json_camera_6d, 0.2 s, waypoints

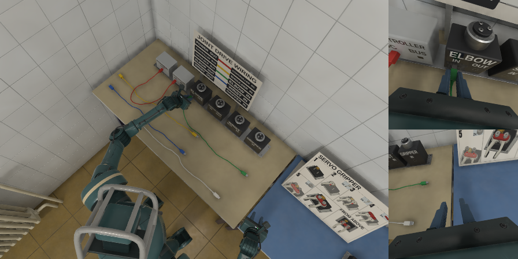R 295 410 1280, 37 -29 88, 83 53 -17, 30. L -30 -182 1579, 47 -24 85, 72 65 -22, 15. Base. Camera 2262, 3 -35 -93
{"right": {"position": [0.295, 0.410, 1.280], "rotation": [0.415, -0.800, -0.433, 0.833, 0.525, -0.172], "gripper": 0.030}, "left": {"position": [-0.030, -0.182, 1.579], "rotation": [0.502, -0.720, -0.480, 0.725, 0.653, -0.221], "gripper": 0.015}, "base": [0.000, 0.000, 0.000]}

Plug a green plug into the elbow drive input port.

{"right": {"position": [0.295, 0.410, 1.280], "rotation": [0.418, -0.797, -0.435, 0.832, 0.529, -0.169], "gripper": 0.030}, "left": {"position": [-0.027, -0.187, 1.581], "rotation": [0.493, -0.721, -0.486, 0.735, 0.644, -0.210], "gripper": 0.000}, "base": [0.000, -0.001, 0.001]}
